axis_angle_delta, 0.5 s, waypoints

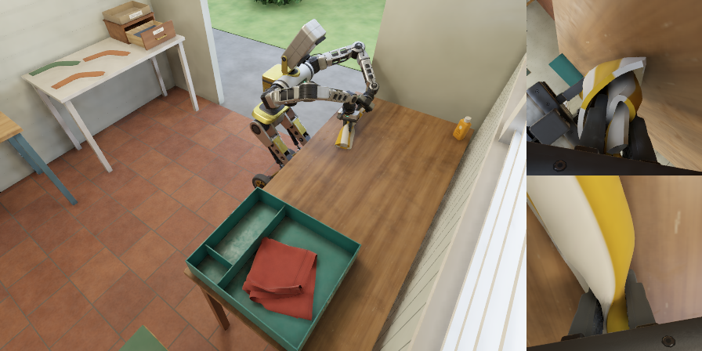R 446 -14 31, 10 1 -99, -99 -10 -10, 20. L 448 89 59, 1 -91 -41, 78 26 -56, 15. Base. Camera 944 -1368 1180, -44 51 -74, 79 61 -5

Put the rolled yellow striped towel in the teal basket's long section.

right rotation: 0.28 -0.73 -0.62 0.2; gripper: 1.4
left position: -0.1 0.0 0.7; rotation: 0.00 -0.91 -0.41 18.0; gripper: 1.2
base: 0.0 0.0 0.0
